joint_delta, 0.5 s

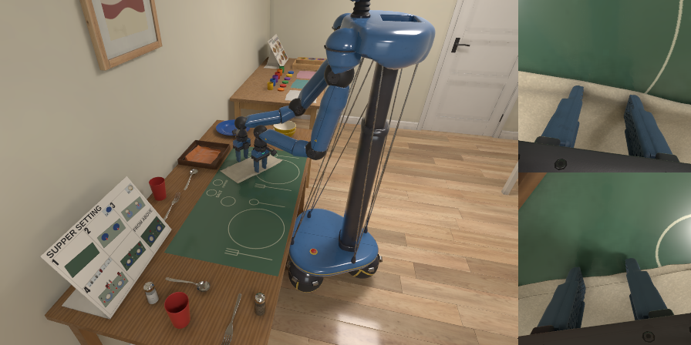R joints -24 31 53 0 -83 -124, 568 -5 780, 1 0 -100, -54 -84 -1, 46. L joints -21 4 92 0 -95 -11, 436 76 780, 1 0 -100, 54 84 0, 46. Torso joints 704. Base. Camera 70 1452 1719, 22 -80 -56, -97 -26 -1

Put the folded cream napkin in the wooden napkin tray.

R495508461496528506499 L500505480499510496500 B500500500
